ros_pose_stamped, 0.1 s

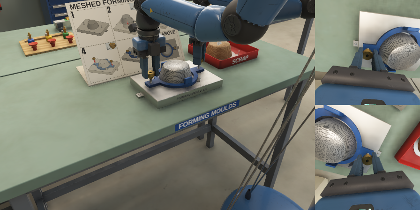R 422 -107 76, 0 0 -100, 5 -100 0, 29. L 520 71 77, 0 0 -100, -55 -84 0, 29. Base. Camera 87 752 478, 43 -72 -55, -86 -50 -2
right_pose: {position: {x: 0.4217, y: -0.1073, z: 0.0758}, orientation: {x: 1.000, y: 0.023, z: -0.001, w: 0.001}}
right_gripper: {position: 0.0287}
left_pose: {position: {x: 0.5198, y: 0.0706, z: 0.0767}, orientation: {x: 0.958, y: -0.286, z: -0.001, w: 0.001}}
left_gripper: {position: 0.0288}
base: {forward: 0.0000, left: 0.0000, turn_left: 0.000}

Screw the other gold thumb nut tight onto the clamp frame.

right_pose: {position: {x: 0.4219, y: -0.1073, z: 0.0745}, orientation: {x: 1.000, y: 0.023, z: 0.000, w: 0.001}}
right_gripper: {position: 0.0014}
left_pose: {position: {x: 0.5200, y: 0.0706, z: 0.0764}, orientation: {x: 0.958, y: -0.286, z: -0.001, w: 0.001}}
left_gripper: {position: 0.0000}
base: {forward: -0.0001, left: 0.0000, turn_left: 0.001}
